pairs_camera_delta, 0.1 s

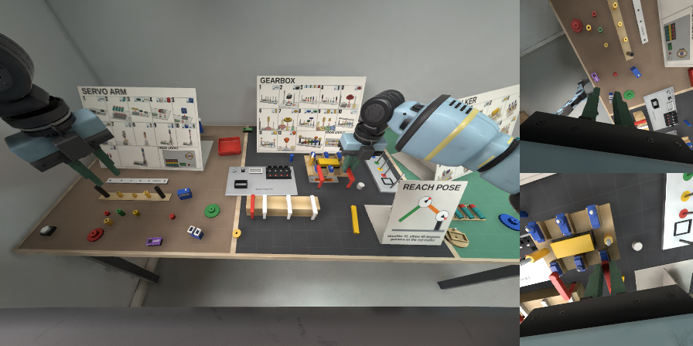R 292 -19 572, 0 65 76, 100 2 -2, 13. L -328 3 367, 1 65 76, 60 -61 52, 24. Base. Head 0 49. Camera 1305, 0 -66 -76

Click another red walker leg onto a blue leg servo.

R: position x=+0 y=+0 z=+0 grip=+14 | base forward=+0 left=+0 turn_left=+0.0
